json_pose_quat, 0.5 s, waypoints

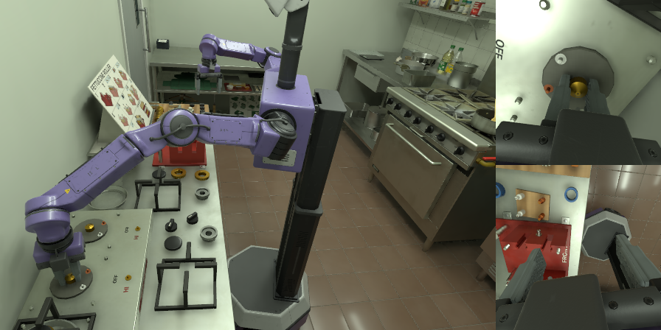R 386 -350 247, 0 0 -100, -87 -50 0, 94. L 545 595 83, 1 0 -100, 88 47 0, 23. Base. Camera 122 1042 771, 2 -84 -55, -99 -9 9
{"right": {"position": [0.386, -0.350, 0.247], "rotation": [0.002, -0.866, 0.500, 0.000], "gripper": 0.094}, "left": {"position": [0.545, 0.595, 0.083], "rotation": [0.002, 0.513, 0.858, 0.001], "gripper": 0.023}, "base": [0.000, 0.000, 0.000]}

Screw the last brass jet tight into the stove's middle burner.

{"left": {"position": [0.545, 0.595, 0.084], "rotation": [0.003, 0.912, 0.411, 0.000], "gripper": 0.000}}
